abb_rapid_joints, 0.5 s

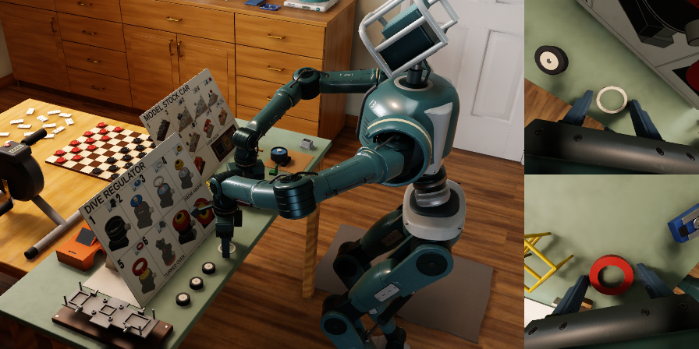R joints 86 -2 -107 65 -88 73 -52, 486 62 15, 1 0 -100, -87 -50 -1, 82. L joints 92 55 -114 95 -91 68 -125, 468 305 14, -1 0 -100, 26 -97 0, 62. Torso joints 343. Base. Camera 32 1527 1090, 22 -81 -54, -96 -27 1
T_ROB_R: MoveAbsJ [85.5,-2.3,-106.5,65.3,-87.7,73.2,-51.8], vmax, fine, tool0;
T_ROB_R: g_MoveTo 82.1;
T_ROB_L: MoveAbsJ [91.7,54.5,-113.6,95.1,-90.6,68.0,-124.8], vmax, fine, tool0;
T_ROB_L: g_MoveTo 61.6;
Set_torso [342.7];
Set_base [0.0,0.0,0.0];

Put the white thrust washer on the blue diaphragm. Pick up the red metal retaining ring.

T_ROB_R: g_MoveTo 56.1;
T_ROB_L: g_MoveTo 42.6;
Set_base [-0.2,0.0,0.0];
